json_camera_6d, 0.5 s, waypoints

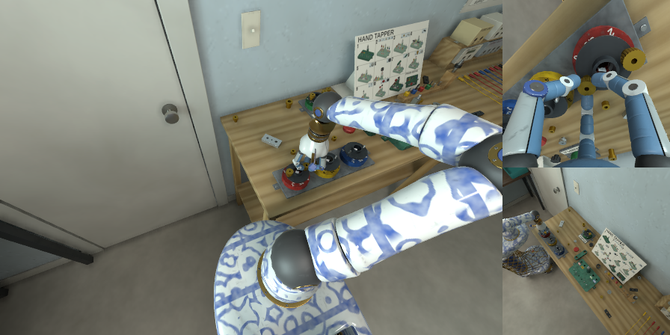R 193 -8 734, 1 56 83, -73 -56 39, 20, tips 0 -17 146, 16 7 146, -16 11 146. Base. Head -22 55. Camera 676, 0 -57 -82
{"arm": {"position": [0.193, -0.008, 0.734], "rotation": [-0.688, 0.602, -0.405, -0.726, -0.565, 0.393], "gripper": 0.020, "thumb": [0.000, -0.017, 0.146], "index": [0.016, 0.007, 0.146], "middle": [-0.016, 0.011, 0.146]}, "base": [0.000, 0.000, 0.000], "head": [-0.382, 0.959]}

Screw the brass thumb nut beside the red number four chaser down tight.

{"arm": {"position": [0.191, -0.007, 0.733], "rotation": [-0.929, -0.301, 0.216, 0.370, -0.766, 0.526], "gripper": 0.005, "thumb": [0.000, -0.014, 0.145], "index": [0.009, 0.007, 0.144], "middle": [-0.012, 0.005, 0.144]}, "base": [0.000, 0.000, 0.000], "head": [-0.382, 0.959]}
